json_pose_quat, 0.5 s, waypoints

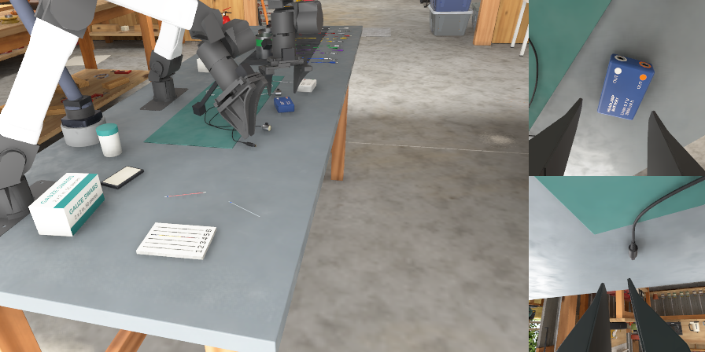R 406 3 41, 62 -25 -74, 25 96 -12, 22. L 427 263 52, 5 -14 -99, 90 43 -1, 66. Camera 666 -791 403, -24 84 -49, 97 25 -5
{"right": {"position": [0.406, 0.003, 0.041], "rotation": [0.345, 0.097, 0.928, -0.100], "gripper": 0.022}, "left": {"position": [0.427, 0.263, 0.052], "rotation": [0.058, 0.532, 0.844, -0.044], "gripper": 0.066}}

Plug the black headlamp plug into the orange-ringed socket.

{"right": {"position": [0.408, 0.012, 0.039], "rotation": [0.352, 0.100, 0.925, -0.101]}, "left": {"position": [0.428, 0.274, 0.051], "rotation": [0.070, 0.551, 0.830, -0.050]}}
